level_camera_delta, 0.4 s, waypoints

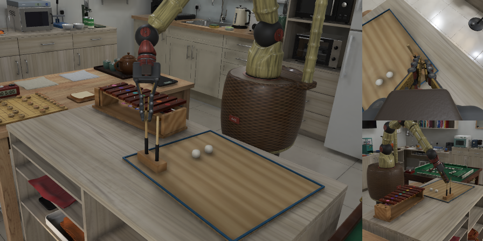R -96 431 1075, 5 85 -53, -100 0 -8, 6. Base. Camera 607, 2 38 92, 100 -5 0

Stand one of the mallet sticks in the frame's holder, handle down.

R498464503500500500494
